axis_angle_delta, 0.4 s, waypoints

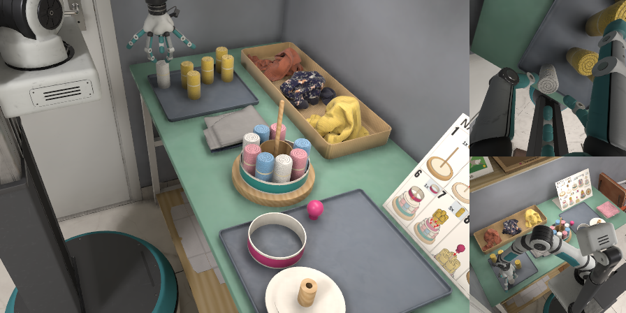R 428 368 912, 0 -1 -100, -34 -94 1, 59, tips 0 -38 146, 112 -36 130, 22 31 146, -22 31 147, -112 -36 129. Base. Camera 91 -933 1574, 34 69 -65, 91 -42 3

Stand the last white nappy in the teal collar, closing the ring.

position: -0.1 0.3 -0.4; rotation: 0.99 0.10 0.08 0.3; gripper: 5.9; thumb: 0.0 0.1 -0.1; index: 0.3 -0.1 -0.3; middle: 0.1 -0.1 -0.1; ring: 0.0 0.0 0.0; little: 0.0 0.0 0.0
base: 0.0 0.0 0.0
